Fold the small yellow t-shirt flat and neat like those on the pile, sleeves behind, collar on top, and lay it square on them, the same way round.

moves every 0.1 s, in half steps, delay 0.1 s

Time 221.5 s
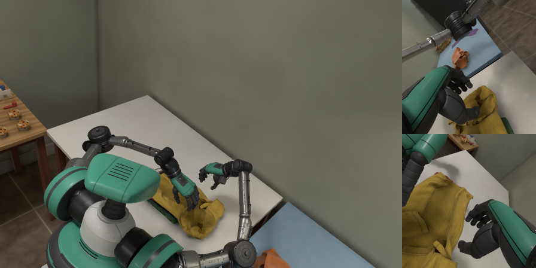C538 R557758491493600505421491561042t515518624i521576625m504575625r488576622l473578609e580747402 L531759457517599500422513561041t515481624i521425625m504425625r488424622l472423609e434737515

R540504476502500502500 L534502478
R536504478502500502500 L532502478
R532506480502500504500 L530502480
R530506480 L530502482
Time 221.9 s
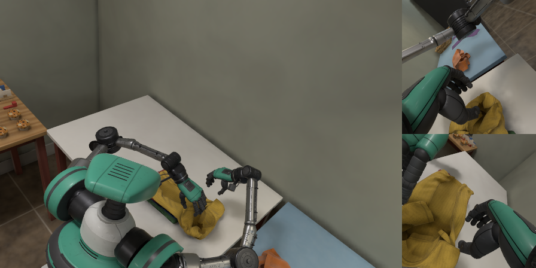C538 R564759486491599507421488561042t515518624i521576625m504575625r488576622l473578609e582748396 L538759453517599500422513561041t515481624i521425625m504425625r488424622l472423609e442735513

R528506482502500502500 L528502484
R524504484 L522502486
R514502492 L512500490
L504500496
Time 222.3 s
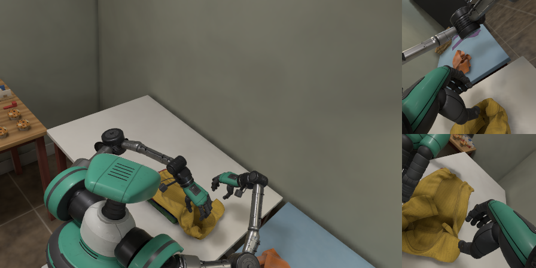C538 R570760483489599509422486561042t515518624i521576625m504575625r488576622l473578609e583749392 L544760449517599500422513561041t515481624i521425625m504425625r488424622l472423609e449734511

R498498500
Re502494496
hold
hold
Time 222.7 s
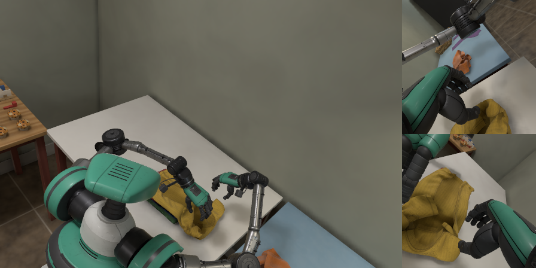C538 R570760483489599508422486561042t515518624i521576625m504575625r488576622l473578609e583749392 L544760449517599500422514561041t515481624i521425625m504425625r488424622l472423609e449735511

R500508500t500504500i500498500m500497500r500497500l500497500 L502506500t500498500i500503500m500502500r500503500l500502500
R500516502i500496500m500496500r500495500l500496500 L506514500502500502500t500496500i500505500m500505500r500506500l500504500
R502522504r500496500 L510522498i500505500l500504500
R502526504t500503500i500499500m500499500 L512524498502500504500t499496500m500504500l500504500
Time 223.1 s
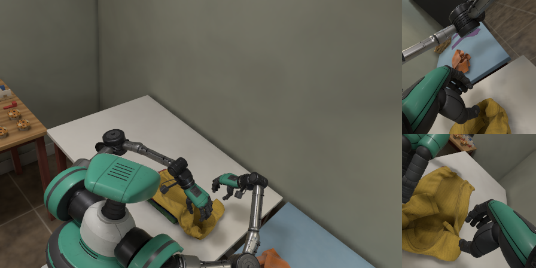C538 R570762483489599508422486561036t515521624i521573625m504572625r488572622l473575609e583749391 L545762449516599501422512561035t516479624i521429625m504428625r488428622l472426609e450735511

R502530502t501513497i500495499m500497499 L512526498502500504500t499500500i500501500m500499500e512500496
R502530502t500501500i500500501m500499500 L512528500504500504500t500491498i500505499m500502499
R502532504t500507499i500496500m500497500 L512532500504500504500t500499500i500501500m500501500
R502536504t499494502i500501501m500501501 L512536500504500504500t501495500i500503500
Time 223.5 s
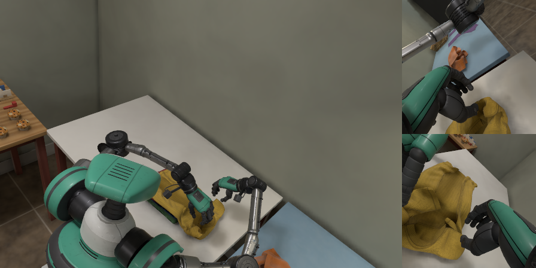C538 R571769484489599508422486561027t515528623i521571625m504570625r488572622l473574609e583752391 L547768449513599503421509561027t515473623i521433625m504430625r488430622l472429609e453736510

R502536502i500501500 L510536500502500504500t501487497i500507498m500504499
R502536502t500494501m500502500 L508536500502500504500t500502500i500498500m500500501
R502536502 L506536500504500504500m500499501
R502536502 L504536500504500504500t499509502
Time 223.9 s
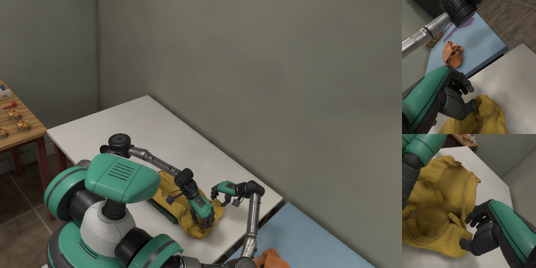C538 R571777484489599508422486561033t515523625i521571625m504571625r488572622l473574609e582755390 L549776449510599505421505561021t515470623i521434624m504432625r488430622l472429609e456738509

R502534502 L504536502
R502532502e498506496 L504534502502500502500
R502530502e498504496 L502530502502500502500
R502526500 L500528500502500502500
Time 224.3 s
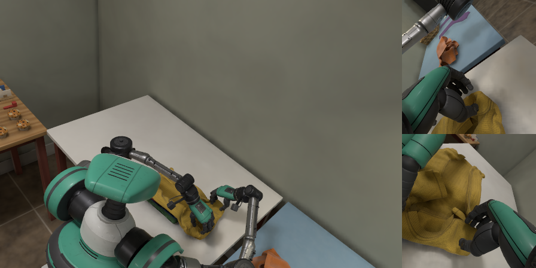C538 R572784485489599508422486561033t515523625i521571625m504571625r488572622l473574609e582758390 L550784450508599507421502561029t515476624i521431625m504431626r488430622l472429609e457741508

R498524500 L500526500502500502500
R500518500 L500522500502500502500
R500510500 L500512500
hold
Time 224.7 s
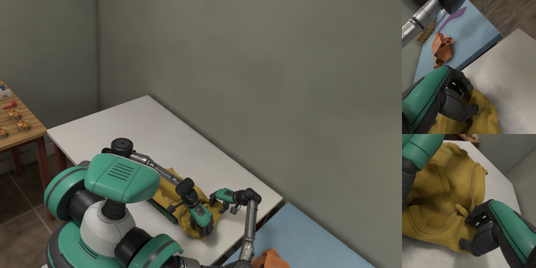C538 R572789485489599508422486561033t515523625i521571625m504571625r488572622l473574609e581759389 L550789450506599508421500562030t515476624i521431625m504431626r488430622l472429609e458743507

hold
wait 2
R498502502498500498500t500506500i500495500m500495500r500495500l500495500 L498502502t500495500i500504500m500506499r500506500l500505500
R496506502496500494500 L496502504
R496508504494500492500t500506500i500495500m500495500r500495500l500495500 L496504504t500495500i500504500m500505500r500506500l500505500
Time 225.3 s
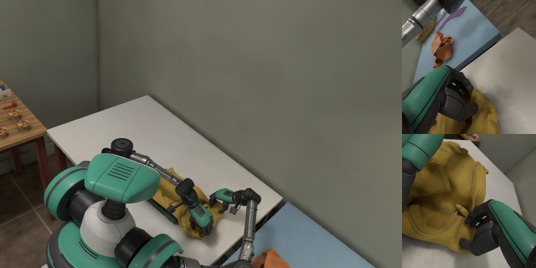C538 R572789485490599507422488561028t515526625i521568625m504569625r488569622l473571609e581759389 L550789450507599508421500562024t515473624i521433625m504434625r488433622l472431610e458743507

R496506504494500492500t500505500i500495500m500495500r500495500l500495500 L496504504t500496500i500504500m500504500r500506500l500506500
R496504502t500505500i500495500m500495500r500495500l500495500 L494502502t500496500i500504500m500504500r500506500l500506500
R494502502t500505500i500495500m500495500r500495500l500495500 L494500502t500496500i500504500m500505500r500506499l500506500
R494500502t500505500i500495500m500495500r500495500l500495500 L494500504t500496500i500504500m500504500r500506499l500506500
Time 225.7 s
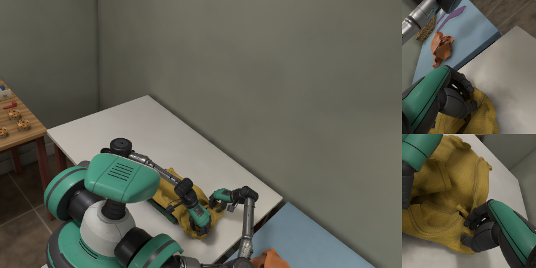C538 R571791486495600504421493561015t515532625i521562625m504562625r488563622l473565609e581759391 L549790451507599508421500562014t515468624i521438625m504440625r488441622l472439610e456744508

R496500504t500505500i500495500m500495500r500495500l500495500 L496500504t500496500i500504500m500505500r500506500l500506500e494492504
R496500504t500506500i500494500m500495500r500495500l500495500 L496500504t500496500i500505500m500505500l500506500
R496500502t500506500i500494500m500495500r500495500l500495500 L494500504t500496500i500505500m500505500r500505500l500506500
R496500502t500506500i500494500m500494500r500495500l500495500 L494500504t500496500i500505500m500505500r500505500l501506500
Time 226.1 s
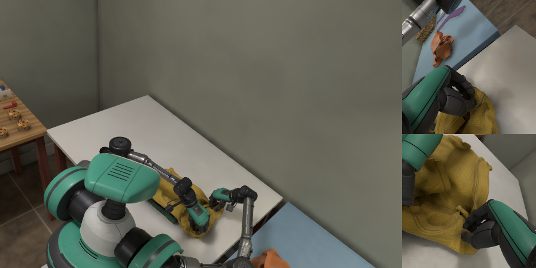C538 R571791486495600504421493561004t516537625i521556626m504557626r488556622l472558609e581759392 L548790452507599508421500562003t515463624i521443625m504446625r488448622l472446610e455743509

R496500502t499508499i500493499m500494499r500494500l500495500 L494500504t500496500i500505500m500505500r500505500
R496498502t499509499i500492498m500494499r500494500l500495500 Lt500495500i500506500m500505500
R500496500t500504498m500493499r500495500l500495500 L498498500t500495500i500506499
R506492496502500502500t501513495i499492497m500496498 L502492494t500494500i500506499
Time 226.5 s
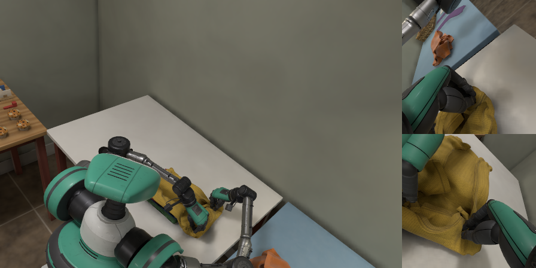C538 R570791487495600504421493561000t515538627i522552626m504552626r487550622l472552609e581759392 L547790453507599508421500561000t515459625i521448626m504452626r488453622l473451610e454743509

R512486492502500504500t503532487i497483492m501491495 L506486490t500493499
R512482490502500504500t505547477i496476488m501488493 L508484488502500502500t502483493i499510496m501506497
R512482492504500504500t506549474i495474487m502486493 L506484490t504466484i497519491m501510495
R512482492 L506484490t506456475i496526487m501513493
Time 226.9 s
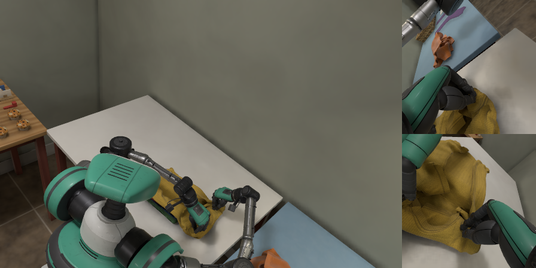C538 R572788485492600506421490561000t514542625i524551626m501551626r487547622l472549609e581758391 L548788451506599509421499562000t515456625i522449626m504452626r488453622l473451610e456742508

R512482490502500504500m504487493 L506484490500500502500t506459476
R512482490502500504500i496474486m504486492 L506484490t501504501i498503499m500498500r500498500l499499500
R514482492502500504500 L506484490t501506501i498500500m500496500r500496500l499496500
R514482492502500504500 L506484488502500500500
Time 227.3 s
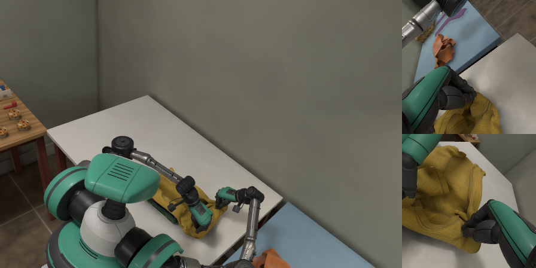C538 R574784483490599508422487561000t514543625i522552626m502551626r487547622l472549609e582758389 L550785449505599509421498561000t514454624i522448626m504453625r488452622l473451610e459740507

R512482492504500504500t507545474 L506484488502500502500i499502499
R512482490504500504500 L508484490t501493497i499507497m500500499
R512484490 L506486490t501494497i500506498m499499500
R508490494500500502500 L502492492t501496498i500503498
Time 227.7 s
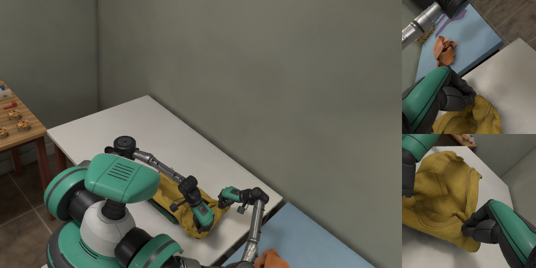C538 R577780482487599510422483560000t514544625i522552626m503552627r487547622l472549609e582757388 L551781446504599510421497561000t514455624i521449626m504452624r488449622l472447610e461738506

L500496498t500501500i500501500m499497502
Lt500502500i500499500
hold
Lm500498500
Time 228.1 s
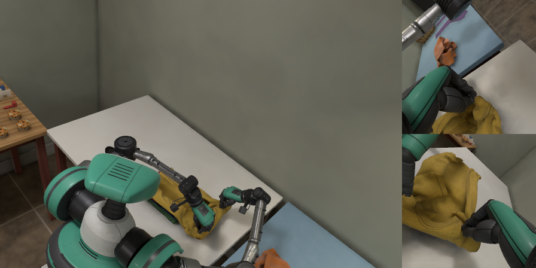C538 R578780481486598510422483560000t514544625i522552626m503552627r487547622l472549609e582757387 L551781446504599510421497561000t513457623i522449626m503450626r488449622l472447610e462738505

Lt501499499i500499500
Lt501498499m500500499
Lt501496499i500499500m500501500
hold
R500498500 L494500508
R502496498 L488502516498500498500t501497499i501498500m501501499
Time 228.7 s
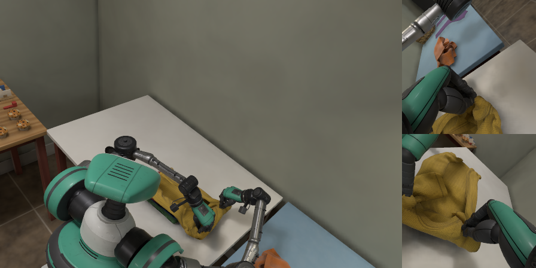C538 R578780481486599510422483560000t514544625i522552626m503552627r487547622l472549609e582757387 L551781446504599510421497561000t512458623i522451625m503449626r488449622l472447610e462738505

R502496498502500500500 L486504520498500496500t501498499
R504496498 L484504522498498494500
R504498498 L484504522496500494500t501497498m500502499
R504498496500500502500 L486506522496500494500t501497499
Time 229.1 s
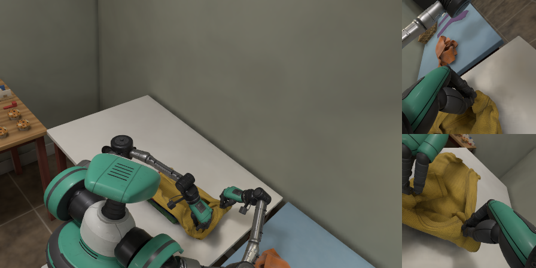C538 R578779481486598511422482560000t514544625i522552626m503552627r487547622l472549609e582757387 L549781450506599509421500561000t512458623i522451625m504449625r488449622l472447610e457739508

R504498496 L486510520496500496500
R506496496 L488510518496500494500
R508496496502500502500 L490514514496500494500e476508508
R508496494e502494494 L494516512496500496500
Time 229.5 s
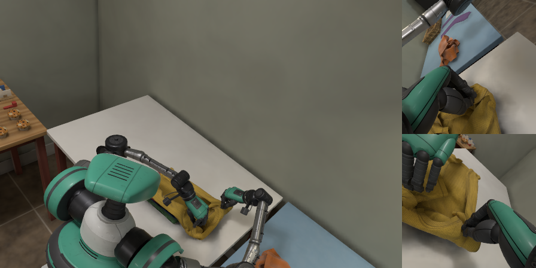C538 R579779480485598511422482560000t514544625i522552626m503552627r487547622l472549609e582757387 L546783454511599505421505561000t512458623i522451625m503450625r488449622l472447610e451743511

R508498492502500502500e502494492 L496522510498500498500
R510496492502500502500e502496494 L496526508498500498500
R510498492502500504500 L496528506498500498500
R512498492 L498524504498500496500t502488497i499505498m501507499r500504500l500504500
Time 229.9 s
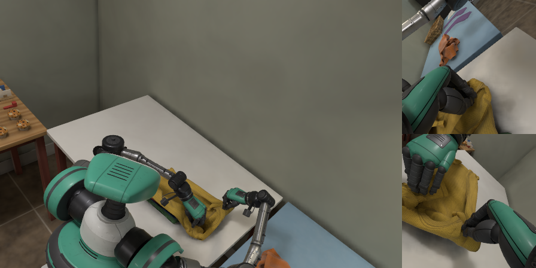C538 R581778479484598513423479560000t514544625i522552626m503552627r487547622l472549609e583756385 L545788456513599503421508561000t512458623i522451625m503450625r488449622l472447610e447745512

R512500490502500502500 L500514500500500498500t504473489i498513493m501511496
R514500488502500504500 L502508494t507460479i497520489m502514493
R514502486502500504500 L506502488502500502500t509460477i499521488m503514492
R516506486504500504500 L512500482502500504500
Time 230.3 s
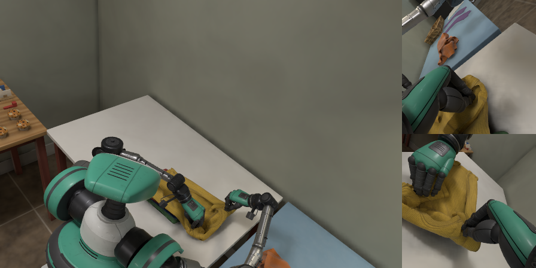C538 R584778477481597514423477560000t514544625i522552626m503552627r487547622l472549609e583756384 L545792456514599503421510561000t509454623i518454624m501450627r488453622l472451610e446747512

R516508486504500504500 L516500476502500504500i499519489
R518508484502500504500 L518500472502500504500t509464479i498518490
R518508484502500504500 L518500470
R516508486502500504500 L520500468502500502500
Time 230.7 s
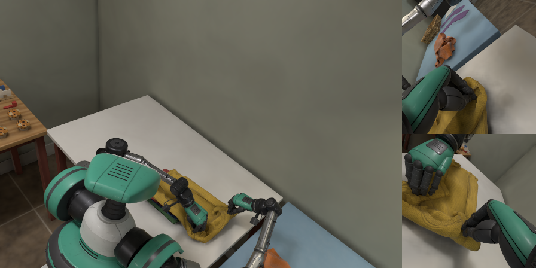C538 R587780474479596517424473559000t514544625i522552626m503552627r487547622l472549609e583757381 L548792452511599504421506561000t511451622i521455624m502449627r488453622l472451610e452747510

R514510488504500504500 L518500470504500504500i497519489
R514512488 L518500472
R512512488502500504500 L516502474502500504500
R510510490502500504500 L514502474504500504500
